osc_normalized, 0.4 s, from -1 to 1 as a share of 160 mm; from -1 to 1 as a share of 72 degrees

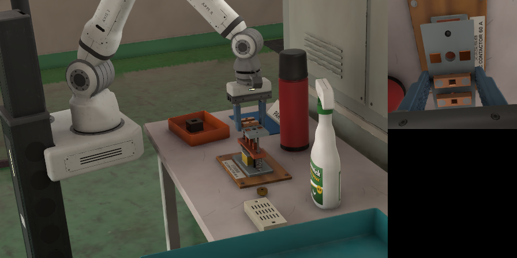R 372 -375 931, -1 0 -100, -98 21 1, 56. Camera -471 -1783 1553, 40 84 -36, 89 -46 -8

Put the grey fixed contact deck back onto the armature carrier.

[-0.003, 0.006, -0.045, 0.000, 0.000, 0.000, 0.16]
